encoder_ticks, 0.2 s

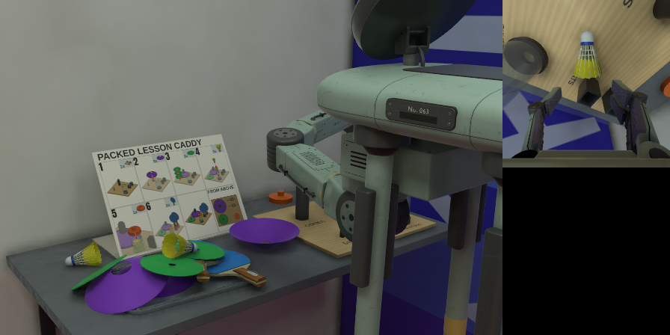R joints 5 98 83 75 -91 -85 -20, 695 -469 121, 12 -22 -97, 87 48 0, 82. Torso joints 607. Base. Camera -532 885 643, 77 -59 -26, -61 -80 0
2110,3163,2991,2902,1015,1079,1817,82,607,0,0,2048

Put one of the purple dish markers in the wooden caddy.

2097,3173,2995,2935,1023,1069,1800,42,607,0,0,2048
